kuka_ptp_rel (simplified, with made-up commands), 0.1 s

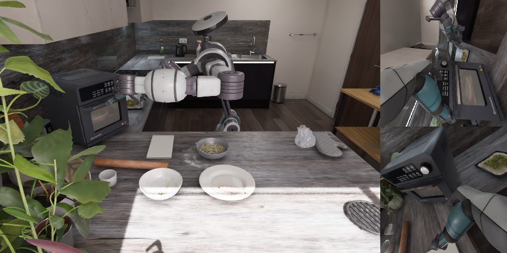R joints 77 1 -73 130 24 -110 149, 436 300 246, 14 79 -60, 84 -42 -34, 72, tips 22 -5 153, 22 121 154, 9 54 93. L joints 91 104 -74 103 164 -54 -132, 558 555 340, 79 -23 -57, 8 96 -28, 72, tips 22 5 154, 21 -121 155, 9 -55 93. Torso joints 519. Base. Camera 52 1705 737, 8 -90 -43, -100 -9 0

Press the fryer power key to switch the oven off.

END
